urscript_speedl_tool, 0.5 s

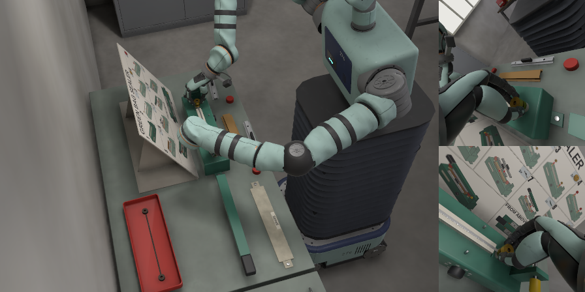R -106 1155 1174, -1 100 -1, -99 -1 -13, 14, tips 14 25 105, 18 51 105, 3 52 105. L -44 1156 960, 1 100 0, -39 1 -92, 14, tips 13 -26 104, 18 -53 105, 3 -52 105. Base. Camera 1245, -2 76 64, 100 3 0

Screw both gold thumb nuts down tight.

speedl(in_tool([-0.001, -0.002, -0.001, 0.01, -0.01, 0.81]), a=5) # right
rq_move(254) # right
set_thumb([-0.003, 0.001, 0.001]) # right
set_index([0.000, 0.000, 0.000]) # right
set_middle([0.000, 0.000, 0.000]) # right
speedl(in_tool([-0.003, 0.001, 0.001, 0.01, -0.01, 0.81]), a=5) # left
rq_move(255) # left
set_thumb([0.000, 0.000, 0.000]) # left
set_index([0.000, 0.000, 0.000]) # left
set_middle([0.000, 0.000, 0.000]) # left
set_base([0.000, 0.000, 0.000])
